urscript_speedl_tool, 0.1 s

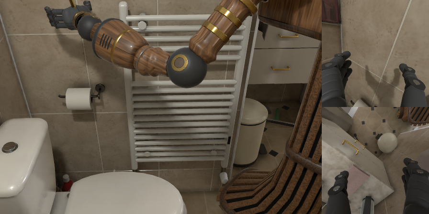R 597 538 1672, 0 100 0, -69 0 -72, 126, tips 0 -75 145, 23 74 147, 0 74 147, -23 74 147. L -322 396 1113, -49 7 87, 86 -14 50, 116, tips 0 68 145, 23 -66 147, 0 -66 147, -23 -66 147. Camera 1514, 0 59 81, 100 0 0

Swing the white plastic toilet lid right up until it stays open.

speedl(in_tool([0.000, 0.000, 0.000, 0.00, 0.00, 0.00]), a=5) # right
rq_move(0) # right
set_thumb([0.000, 0.000, 0.000]) # right
set_index([0.000, 0.000, 0.000]) # right
set_middle([0.000, 0.000, 0.000]) # right
set_ring([0.000, 0.000, 0.000]) # right
speedl(in_tool([-0.119, 0.010, -0.017, 0.15, 0.06, -0.23]), a=5) # left
rq_move(54) # left
set_thumb([0.000, -0.029, 0.002]) # left
set_index([0.000, 0.054, 0.001]) # left
set_middle([0.000, 0.054, 0.001]) # left
set_ring([0.000, 0.054, 0.001]) # left
